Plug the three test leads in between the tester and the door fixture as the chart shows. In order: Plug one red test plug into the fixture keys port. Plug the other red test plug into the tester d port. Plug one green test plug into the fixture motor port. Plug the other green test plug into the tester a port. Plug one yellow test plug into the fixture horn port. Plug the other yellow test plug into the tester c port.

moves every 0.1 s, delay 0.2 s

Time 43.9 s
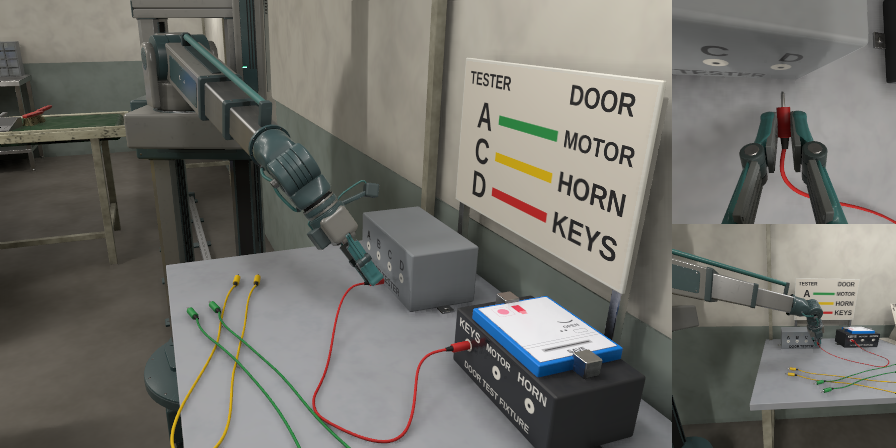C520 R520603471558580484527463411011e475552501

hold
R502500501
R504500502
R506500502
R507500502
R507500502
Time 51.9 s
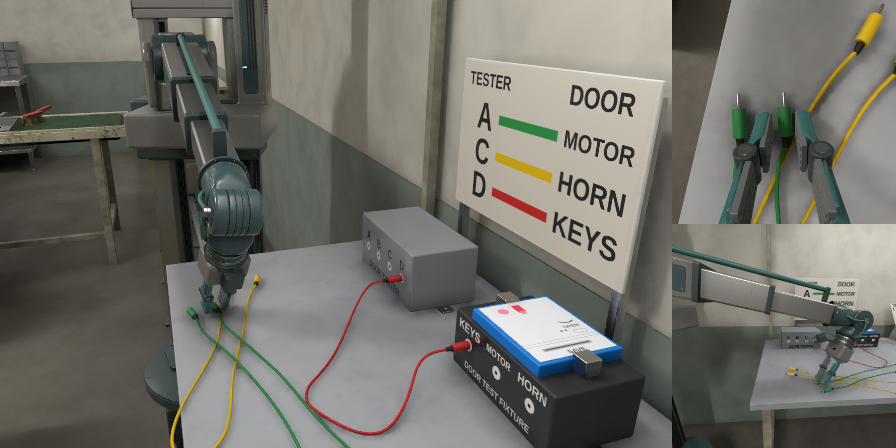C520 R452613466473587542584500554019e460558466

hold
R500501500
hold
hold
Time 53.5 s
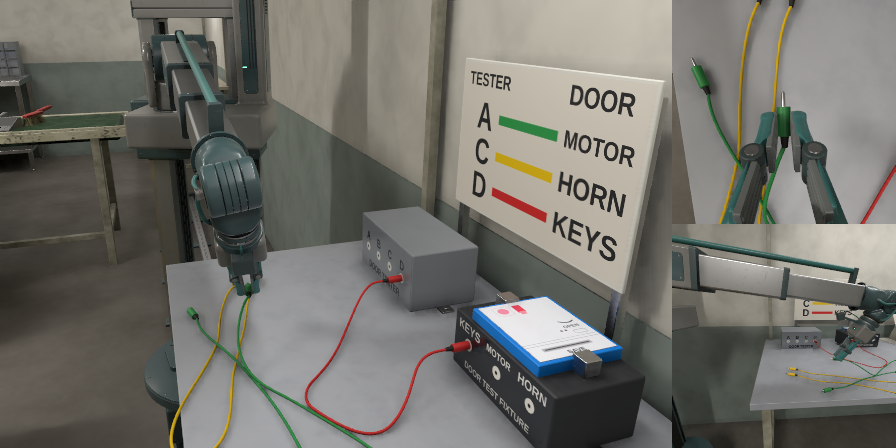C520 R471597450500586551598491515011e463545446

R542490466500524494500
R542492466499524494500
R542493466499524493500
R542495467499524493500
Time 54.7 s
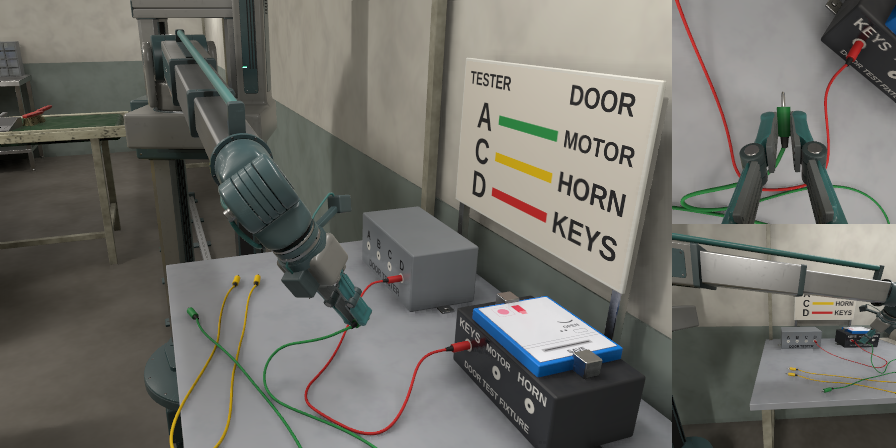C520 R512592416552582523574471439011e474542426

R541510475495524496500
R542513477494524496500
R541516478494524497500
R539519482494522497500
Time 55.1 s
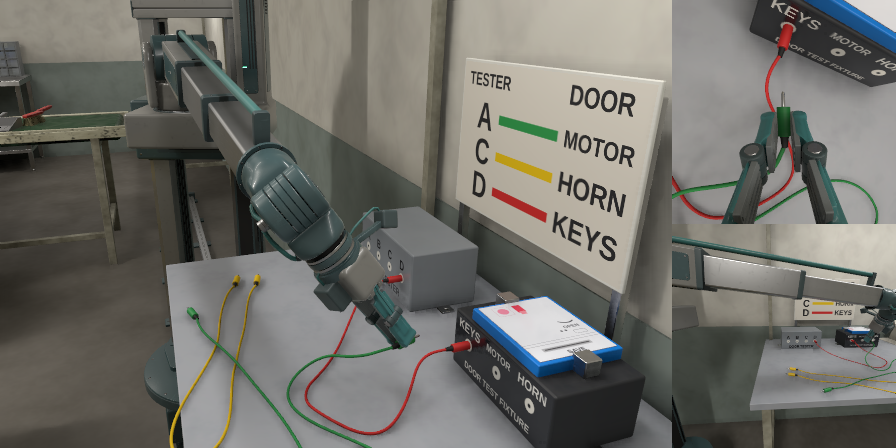C520 R526594407560580503552464423011e482545428

R535519486495519498500
R527516492496514499500
R519512497497508499500
R510507499
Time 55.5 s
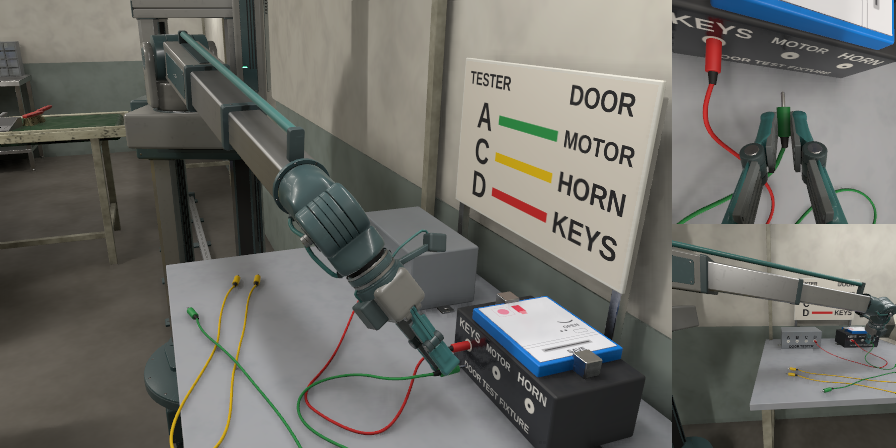C520 R539600400560578483531458415011e493551431

R505504500499501500500
hold
hold
hold
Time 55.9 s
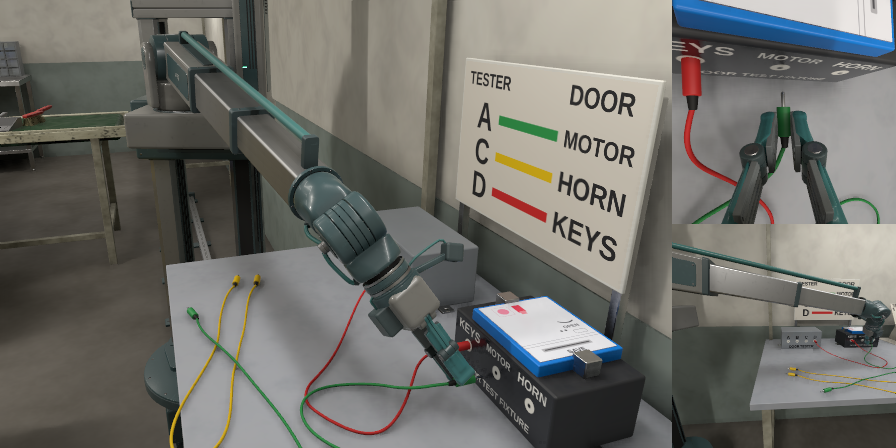C520 R543603399560577479526456414011e498554434

hold
R501500501
R503500502
R505500503
R506500503
R506500503
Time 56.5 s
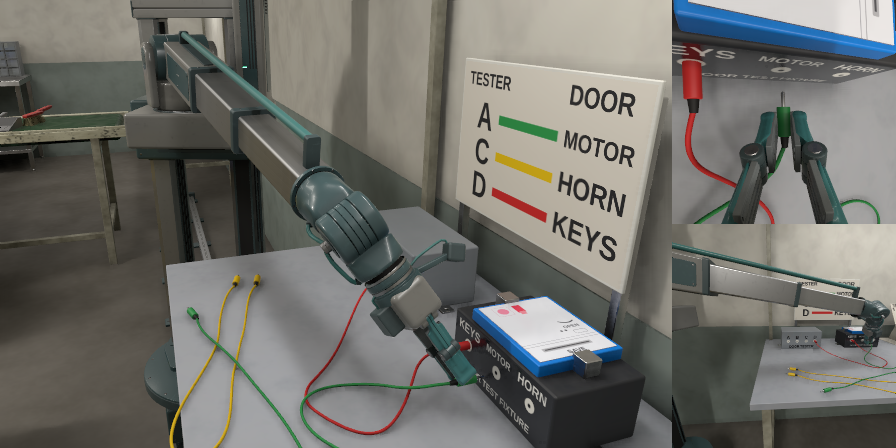C520 R543603400560577479527456414011e499555434

R506500503
R507500503
R507500502
R507500502
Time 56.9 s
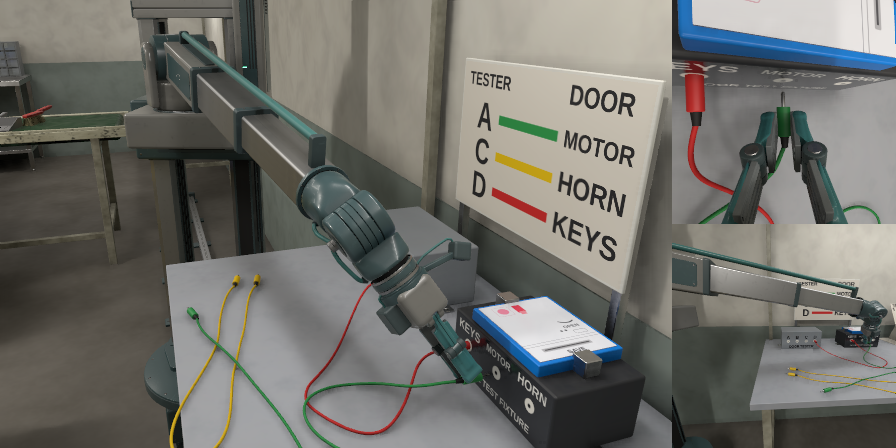C520 R546603401559578479527456414011e500555435

R507500502
R507500502
R507500503
R507500503
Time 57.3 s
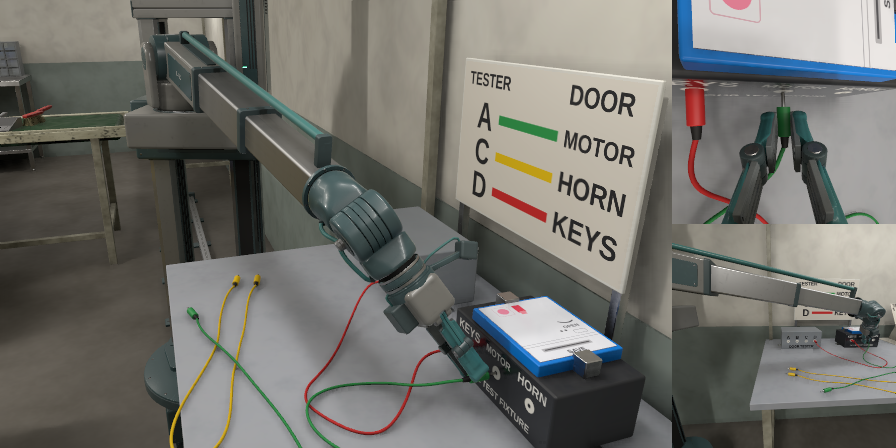C520 R548603402559578479527456414011e503555436

R508500503
R510500503
R511500504
R511500504
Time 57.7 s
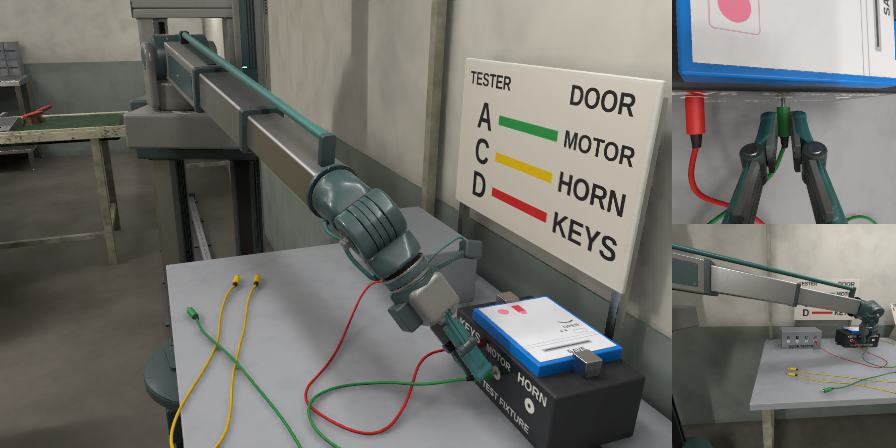C520 R549603402559578478526456414011e504554436

R512500504
R512500504
hold
hold
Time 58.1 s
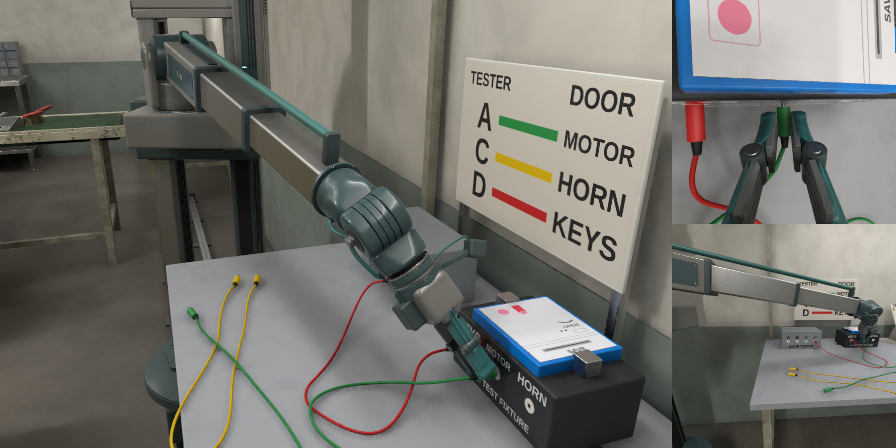C520 R551602402558578478527456414011e506554437

R502500501
R497500499
R496500499
hold
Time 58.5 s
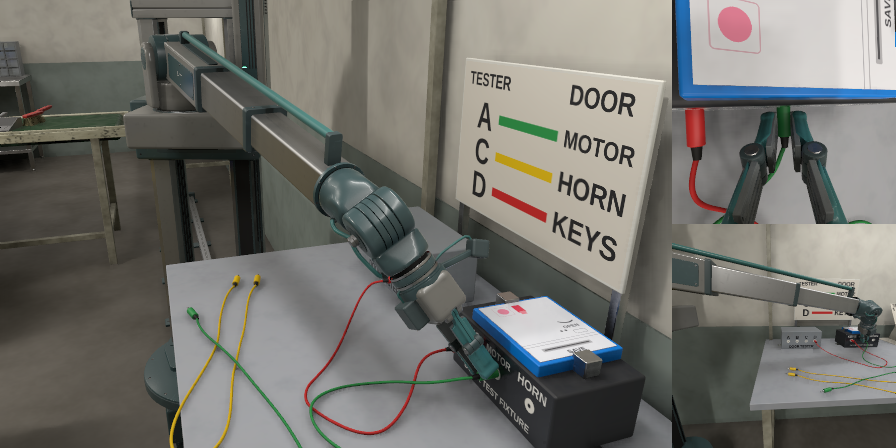C520 R551602402558578478527456414011e506554437

R498500500
hold
hold
R498500500500500500517
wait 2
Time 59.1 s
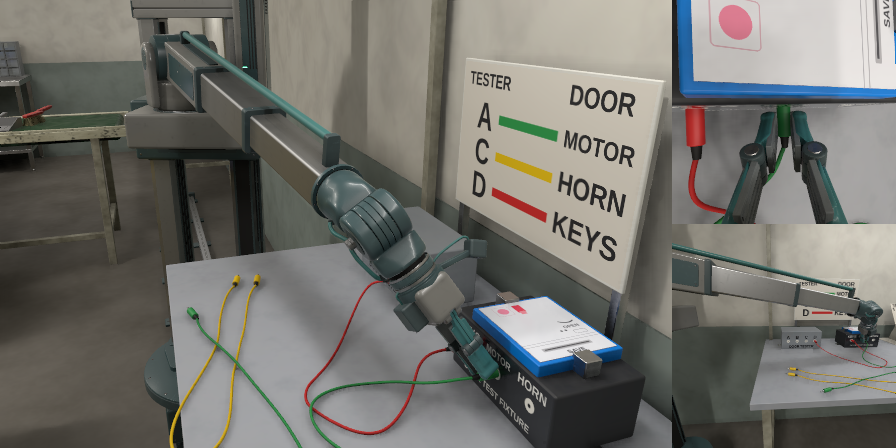C520 R551603402560577479526456414011e505555436

hold
hold
hold
hold
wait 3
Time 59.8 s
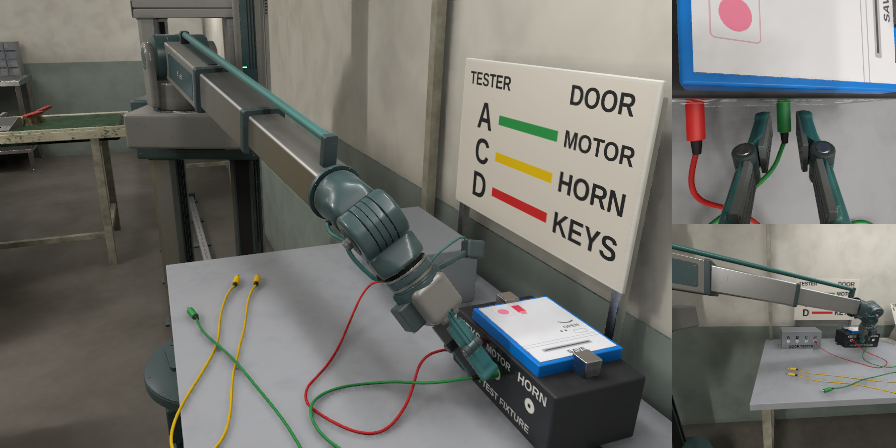C520 R550603402560577479526456414027e505555436

R497495502500498500500
R491486505500495500500
R480478511501490501500
R467476517503485501500
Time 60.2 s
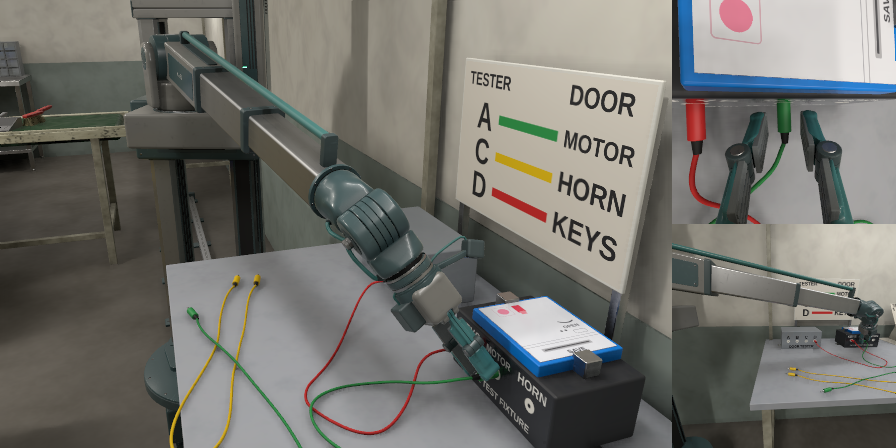C520 R550602402560577479527456414028e505554436

R457479522504481502500
R452485523505478503500
R452490524505477503500
R453494523505476504500
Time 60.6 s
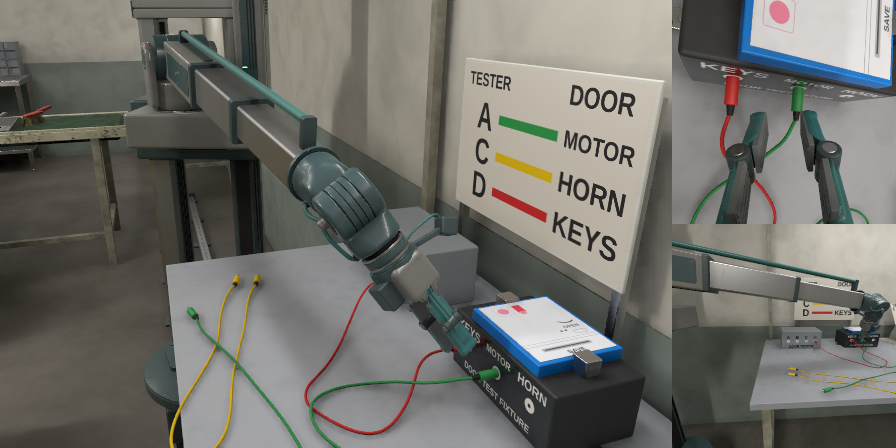C520 R541595407561578489539458418028e495547436

R453497524505476504500
R453498523505476505500
R453500524505476505500
R454500523504476505500
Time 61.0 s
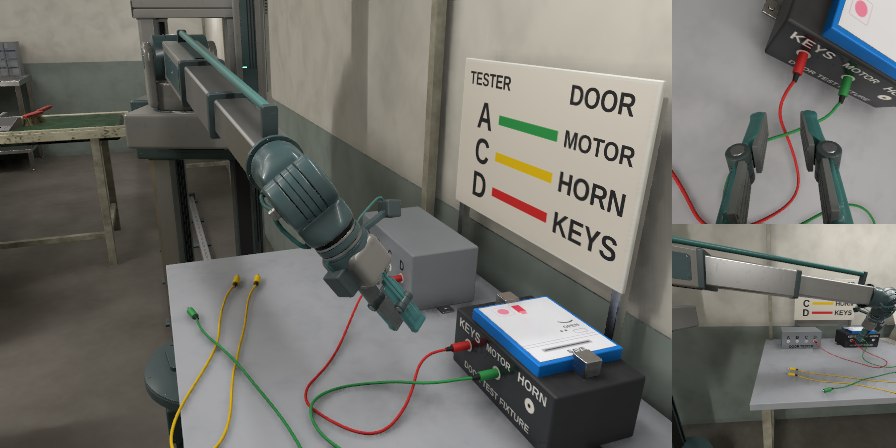C520 R525592416558581510562464430028e483544433

R453501523504476506500
R454502523503476506500
R453503523503476506500
R453504523503476506500
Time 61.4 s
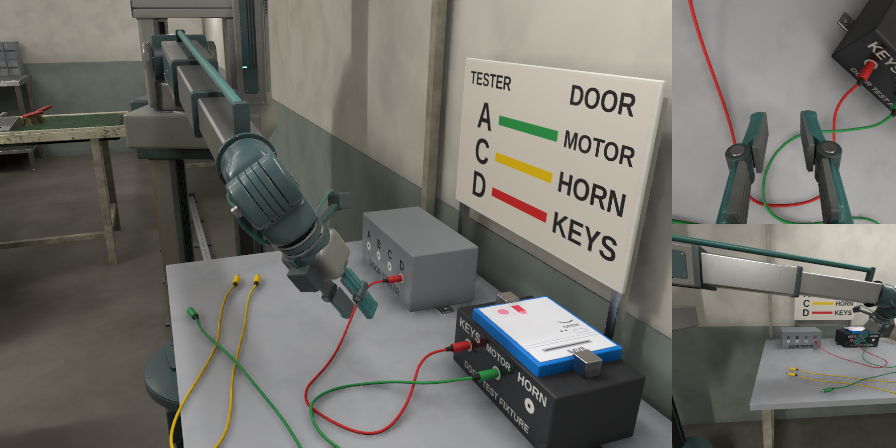C520 R510592424548583529580471448028e474542431

R454504523502476506500
R454505522502476507500
R454505522501476507500
R453506522501476507500
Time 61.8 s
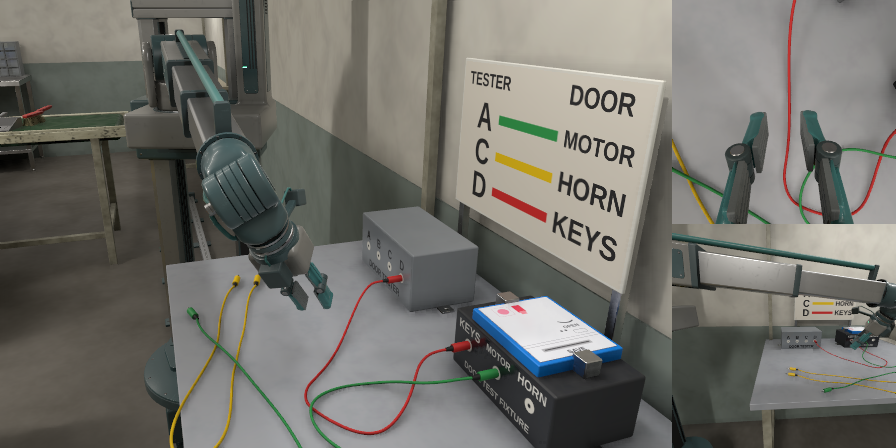C520 R494593432533584542593478472028e468543432

R453506522500476506500
R453507523500476506500
R453507523499477506500
R453508523499477507500
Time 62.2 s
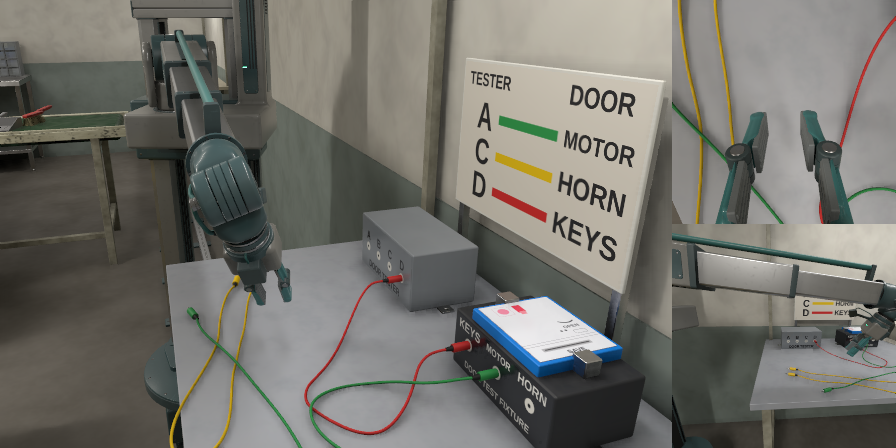C520 R478595440514586550599485499028e463543436

R453508523499477507500
R454509522498476507500
R456510521498477506500
R459510520498479505500
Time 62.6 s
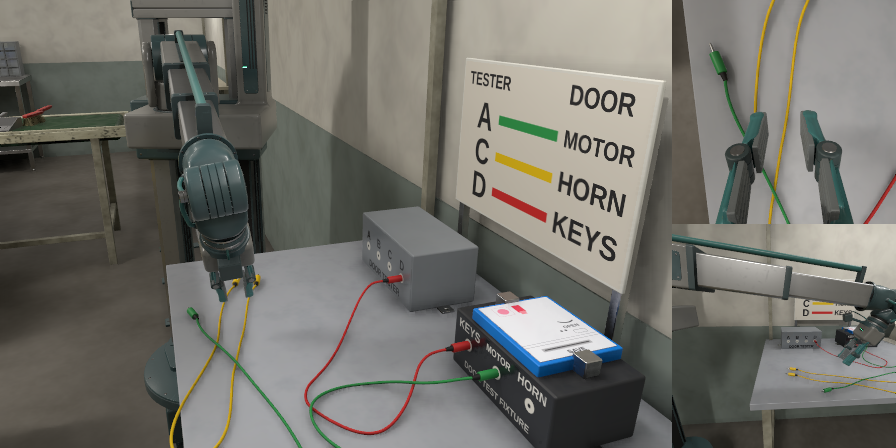C520 R462598448494587550596492525028e459545444

R466510517498483504500
R476509512499488503500
R487507507499493502500
R494504503
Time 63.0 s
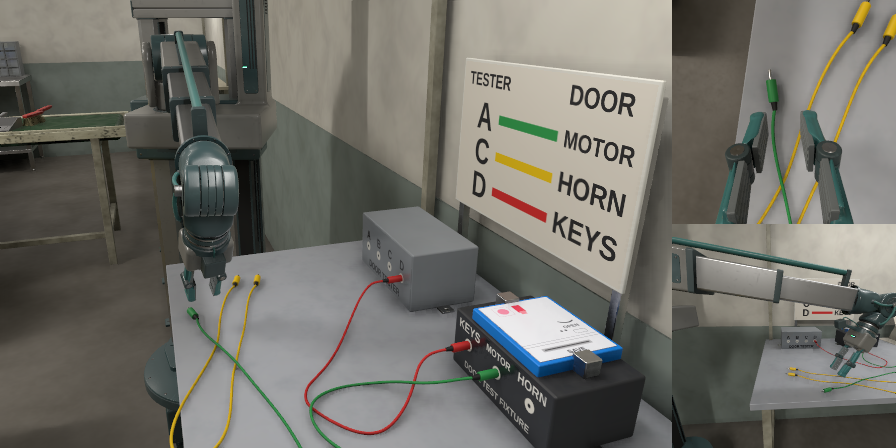C520 R448601455477587544587498548028e455548454

hold
hold
hold
R498508505
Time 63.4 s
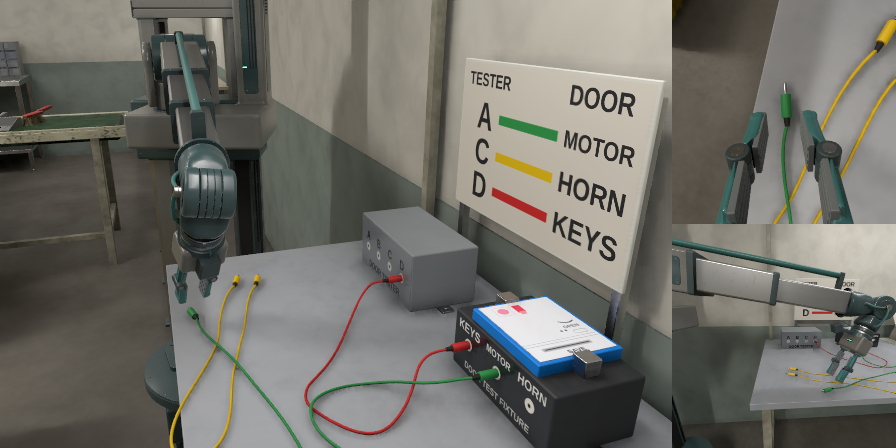C520 R445603457473587542584500554028e454549457

R495516510500499500500
R494524512
R496526509
R498524504
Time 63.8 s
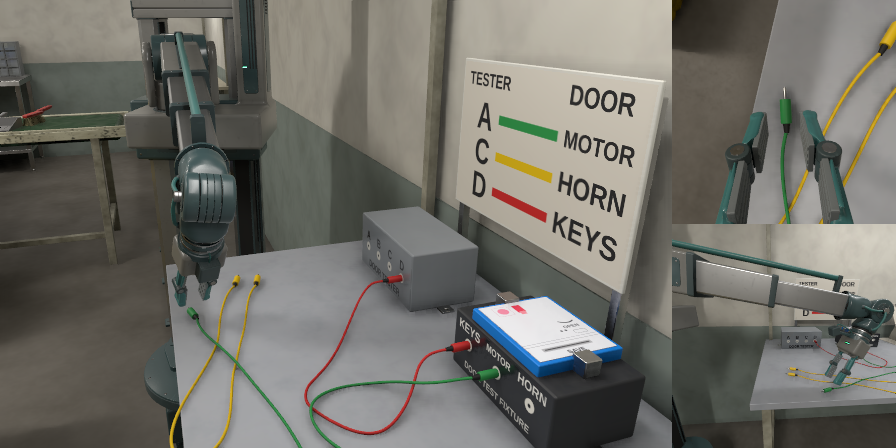C520 R444606459473587542584500554028e453551458

R499518501
R500511500
R500505500
hold
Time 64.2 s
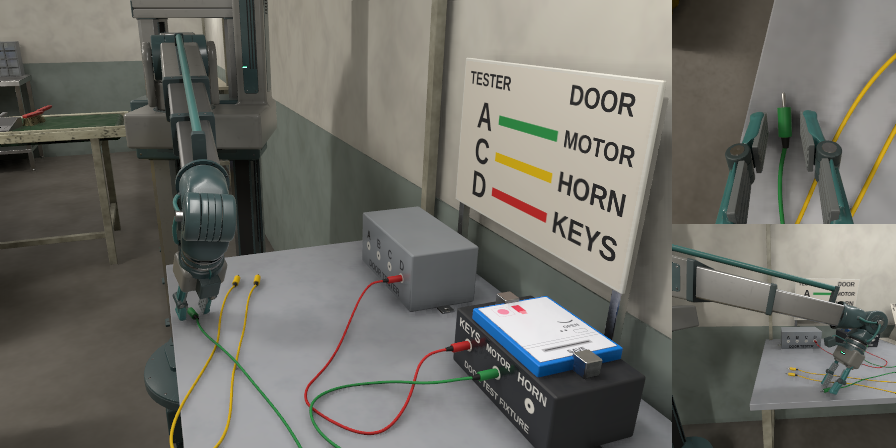C520 R443613461473587542584500555028e452558461

R500501500500500500490
R500501500500500500490
R500501500500500500490
R500501500500500500490
R500501500500500500482
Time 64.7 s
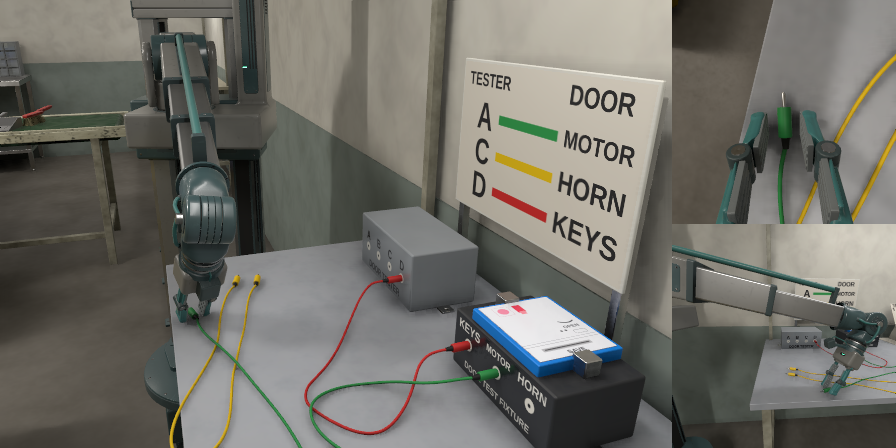C520 R443614461473587542584500555024e452559460

hold
hold
hold
hold
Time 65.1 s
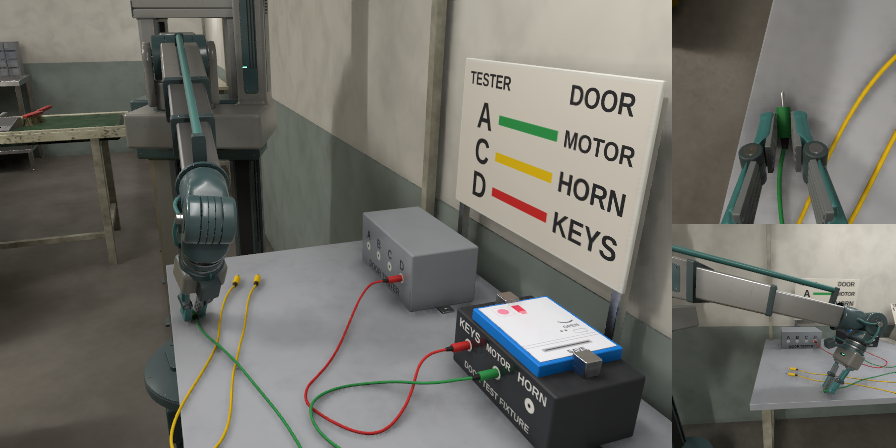C520 R443614461473587542584500555012e452559460

hold
hold
hold
R500489501500504500500
R502478502500508500500
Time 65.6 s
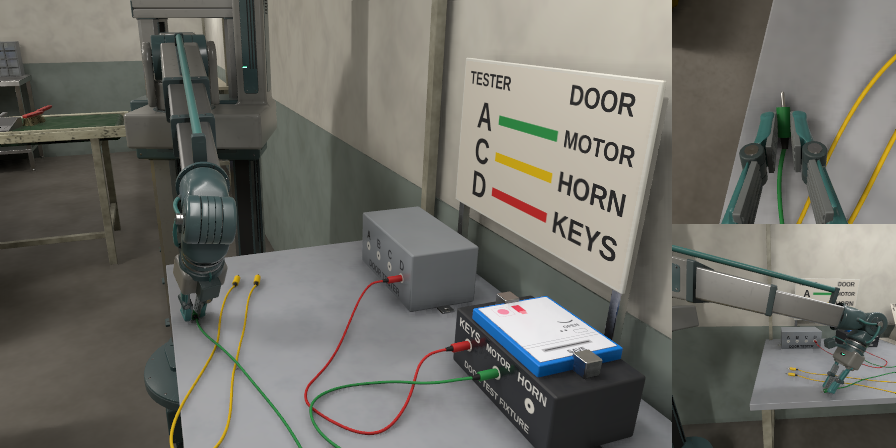C520 R443614461473587542584500555011e452559460

R509469508501513499500
R517470514501517497500
R524475520502520496500
R527481522502523495500
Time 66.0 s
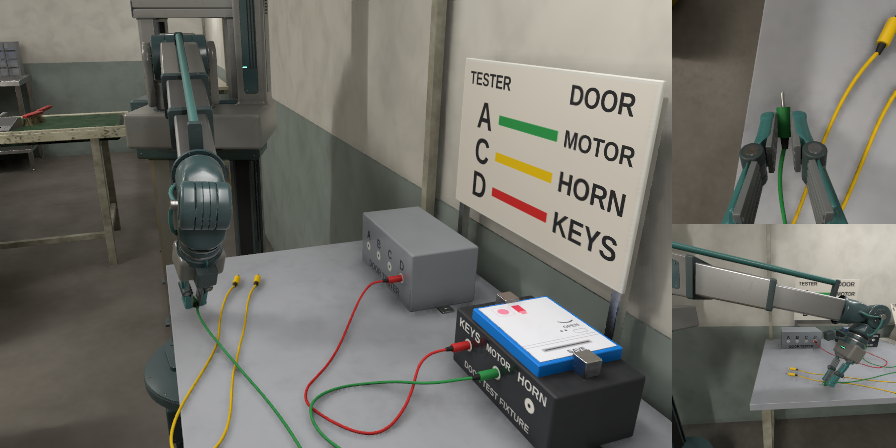C520 R445607462477587545589499546011e451554460

R528485523502524495500
R528489523502524495500
R528491523502524495500
R528493523501524495500
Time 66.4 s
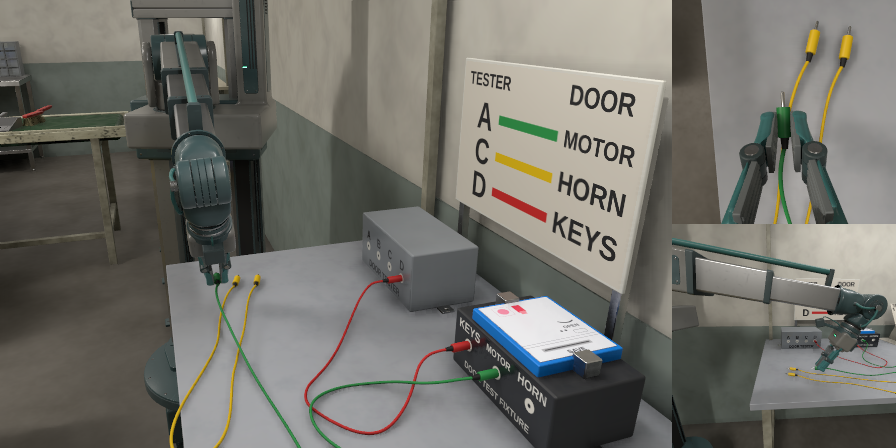C520 R454600469494587550597494522011e451548464

R529493523501524494500
R529494523500524494500
R529495522500524494500
R528497522499524495500
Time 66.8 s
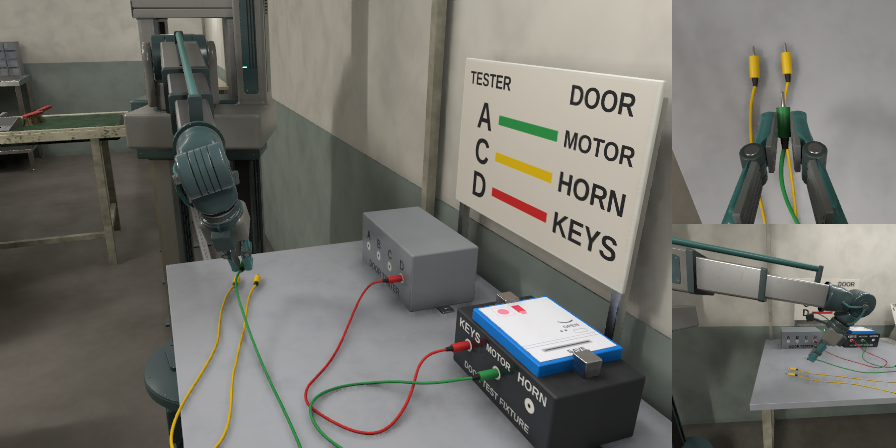C520 R464598477513586550599488494011e450545471

R528498523499523495500
R528498523498523495500
R529499522498524495500
R529499522498524495500
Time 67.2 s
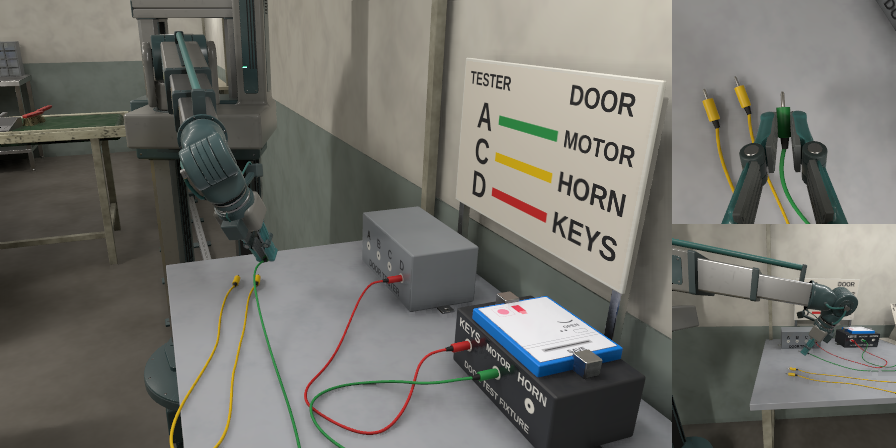C520 R474597484531585542593482467011e449544482

R528500522498524495500
R528501522497524495500
R528502522496524495500
R528503522496524495500
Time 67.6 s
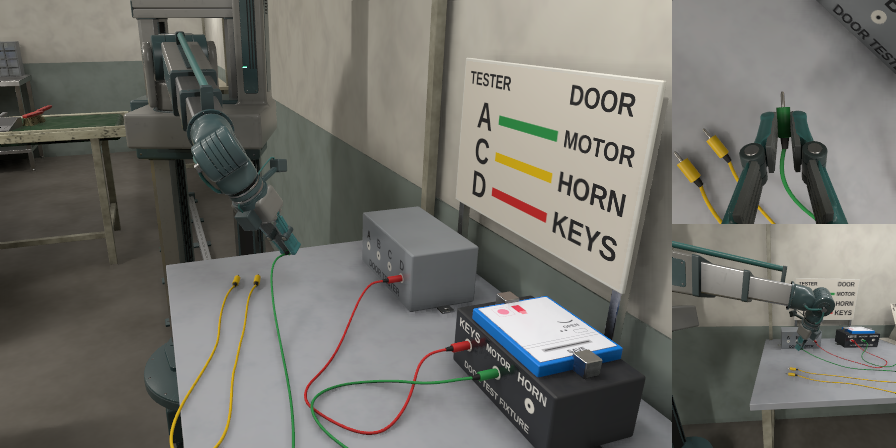C520 R484597492546584529579477443011e449544496

R528505522496523496500
R528506522496523496500
R529507521496523497500
R529508521496524497500
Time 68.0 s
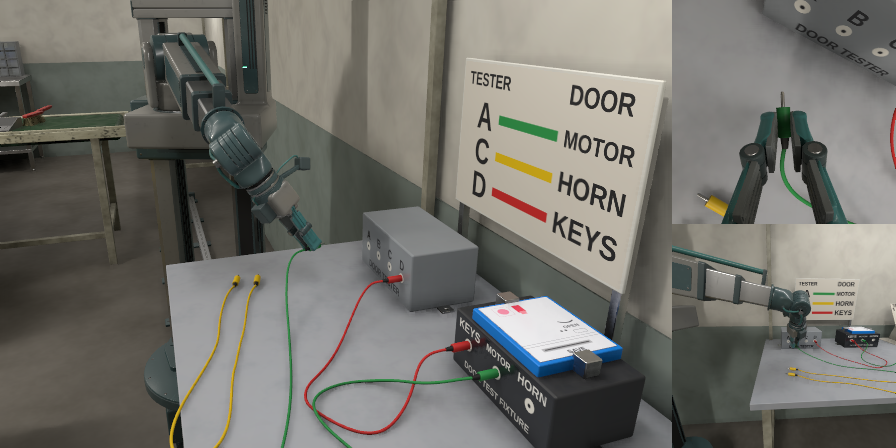C520 R493598499555582511559470425011e452546513

R528509520496522498500
R525509519496519498500
R520509515497514499500
R514507510498508499500
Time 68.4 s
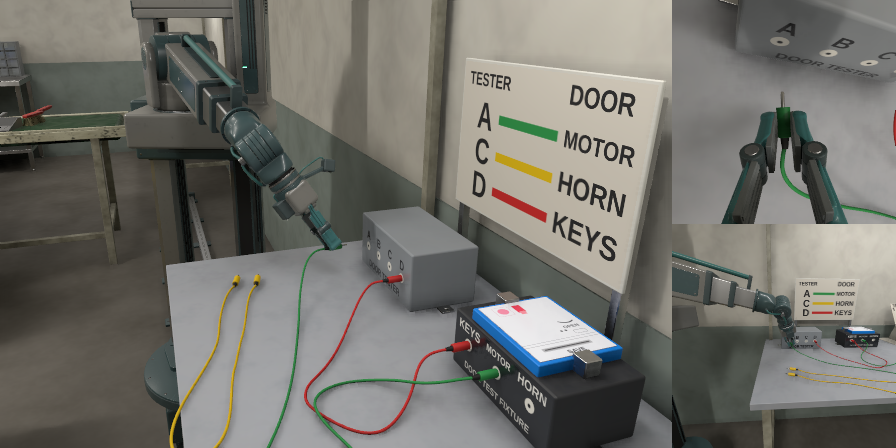C520 R503601506558581492537465414011e458548529

R508504505499504499500
R504502502
hold
hold
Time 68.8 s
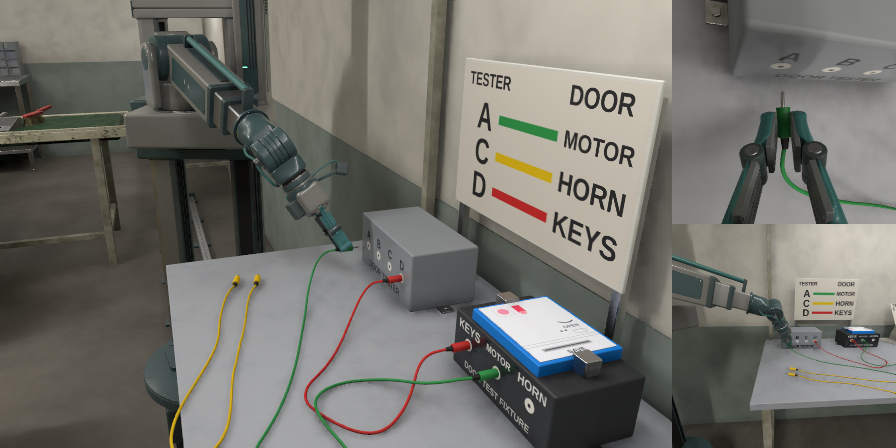C520 R508603509558580484527463411011e462550538

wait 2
R502500500
R504500501
R506500502
R507500502
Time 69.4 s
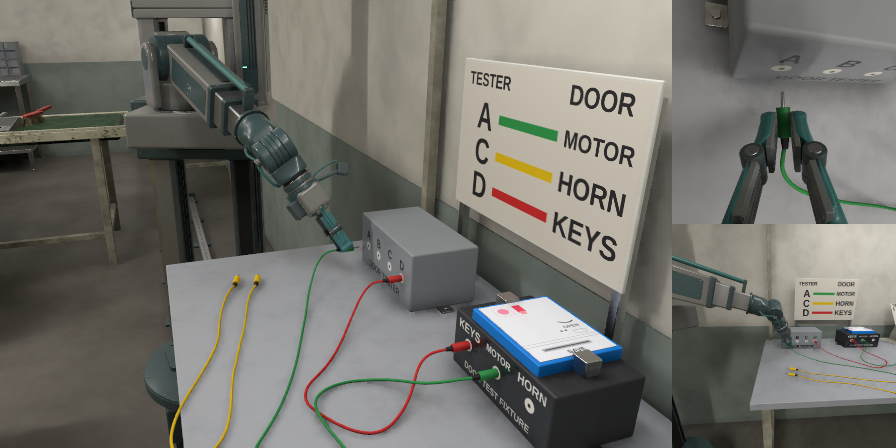C520 R508603509558580484527463411011e462551538

R507500502
R506500502
R506500502
R506500503
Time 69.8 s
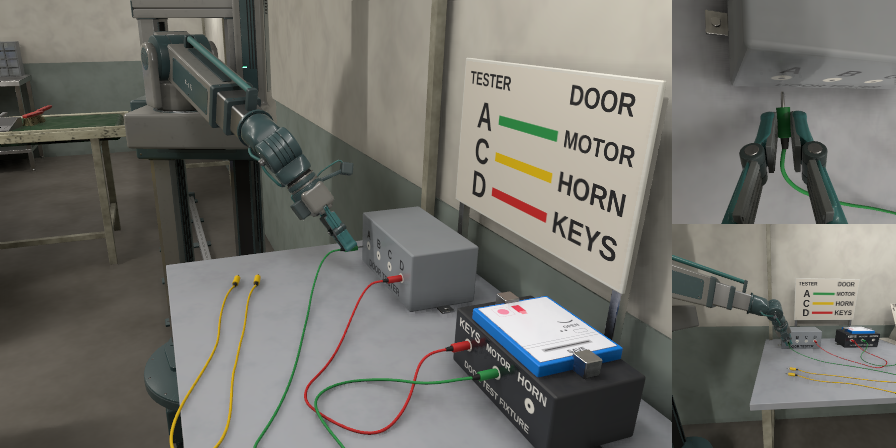C520 R511603510558580484527463411011e464551538

R507500503
R507500503
R507500502
R507500502
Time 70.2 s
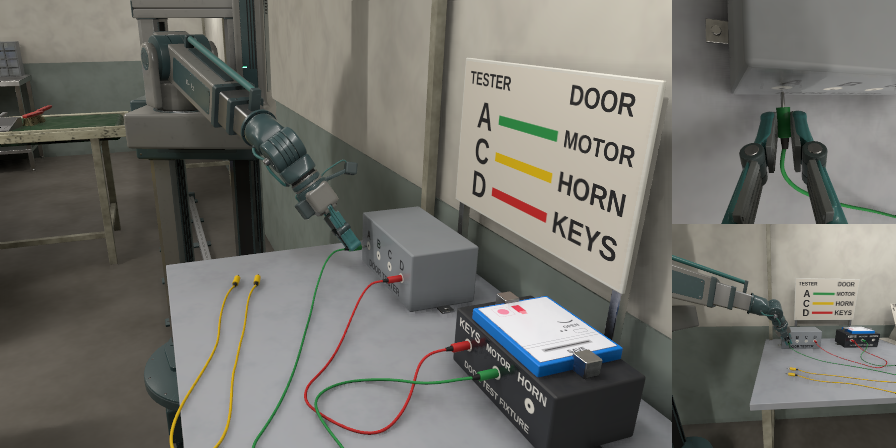C520 R513603510558580484527463411011e466551539

R507500502
R508500503
R509500503
R509500503
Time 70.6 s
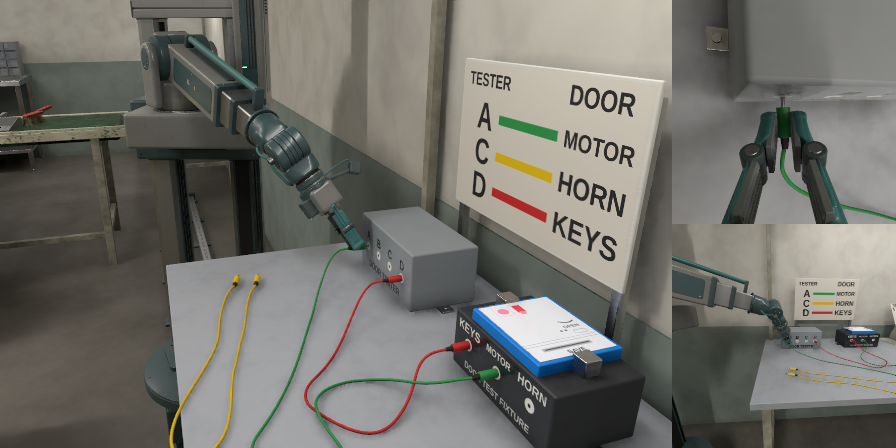C520 R515603511558580484527463411011e468551539

R510500503
R511501503
R510501503
hold
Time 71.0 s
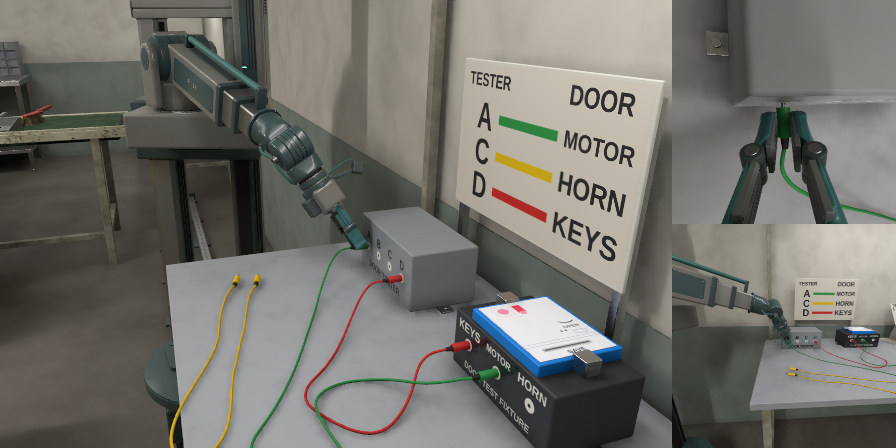C520 R516603511557580484527463411011e469551540

hold
R502501500
R498501499
R497501499
